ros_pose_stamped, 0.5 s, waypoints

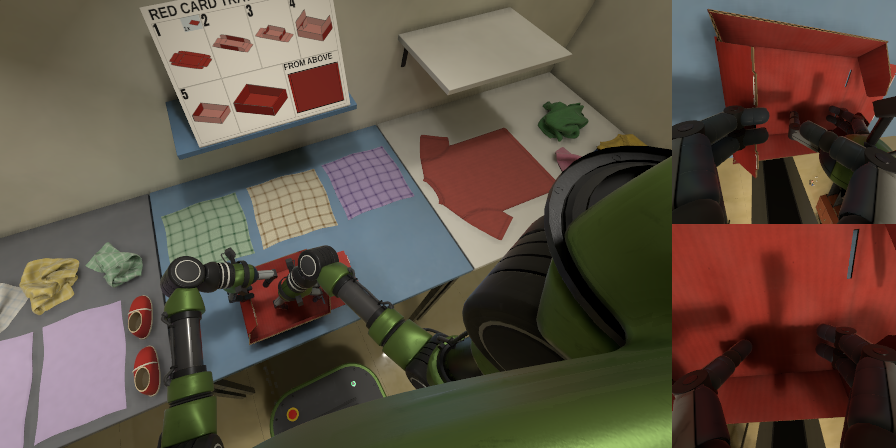R 388 -45 18, 0 -1 -100, -5 -100 1, 70, tips 0 -44 144, 12 43 145, -12 43 145. L 435 45 104, -1 -24 -97, -5 -97 24, 30, tips 0 24 129, 12 -22 130, -12 -22 130. Base. Camera 91 -28 939, 46 -21 -86, -41 -91 0
right_pose: {position: {x: 0.3883, y: -0.0448, z: 0.0179}, orientation: {x: 1.000, y: -0.024, z: 0.002, w: 0.004}}
right_gripper: {position: 0.0700}
right_thumb: {thumb_x: 0.0000, thumb_y: -0.0444, thumb_z: 0.1439}
right_index: {index_x: 0.0115, index_y: 0.0428, index_z: 0.1452}
right_middle: {middle_x: -0.0115, middle_y: 0.0427, middle_z: 0.1452}
left_pose: {position: {x: 0.4354, y: 0.0450, z: 0.1041}, orientation: {x: 0.992, y: -0.025, z: -0.002, w: 0.120}}
left_gripper: {position: 0.0296}
left_thumb: {thumb_x: 0.0000, thumb_y: 0.0242, thumb_z: 0.1291}
left_index: {index_x: 0.0115, index_y: -0.0225, index_z: 0.1300}
left_middle: {middle_x: -0.0115, middle_y: -0.0225, middle_z: 0.1299}
base: {forward: 0.0000, left: 0.0000, turn_left: 0.000}

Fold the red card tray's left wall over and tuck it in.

right_pose: {position: {x: 0.3876, y: -0.0451, z: 0.0107}, orientation: {x: 1.000, y: -0.024, z: 0.001, w: -0.001}}
right_gripper: {position: 0.0709}
right_thumb: {thumb_x: 0.0000, thumb_y: -0.0450, thumb_z: 0.1444}
right_index: {index_x: 0.0115, index_y: 0.0402, index_z: 0.1461}
right_middle: {middle_x: -0.0115, middle_y: 0.0447, middle_z: 0.1462}
left_pose: {position: {x: 0.4359, y: 0.0449, z: 0.1007}, orientation: {x: 0.992, y: -0.025, z: -0.003, w: 0.122}}
left_gripper: {position: 0.0322}
left_thumb: {thumb_x: 0.0000, thumb_y: 0.0246, thumb_z: 0.1291}
left_index: {index_x: 0.0115, index_y: -0.0235, index_z: 0.1312}
left_middle: {middle_x: -0.0115, middle_y: -0.0254, middle_z: 0.1319}
